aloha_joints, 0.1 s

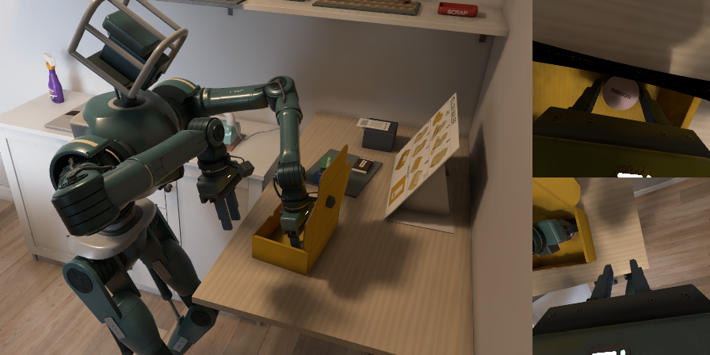R joints 124 50 -98 129 -77 89 -98, 366 -169 1097, 26 -2 -96, -8 -100 0, 30. L joints 104 10 -114 88 -88 64 -111, 505 -8 933, 24 -4 -97, -15 -99 0, 67. Torso joints 391. Base. Camera 692 -993 1726, -25 83 -51, 95 30 3
[1.823, 0.174, -1.993, 1.542, -1.540, 1.110, -1.929, 0.61, 2.168, 0.871, -1.712, 2.248, -1.337, 1.550, -1.713, 0.28, 0.391, 0.000, 0.000, 0.000]

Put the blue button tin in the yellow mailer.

[1.840, 0.182, -1.982, 1.556, -1.529, 1.124, -1.928, 0.61, 2.168, 0.871, -1.712, 2.249, -1.337, 1.550, -1.712, 0.28, 0.391, 0.000, 0.000, 0.000]
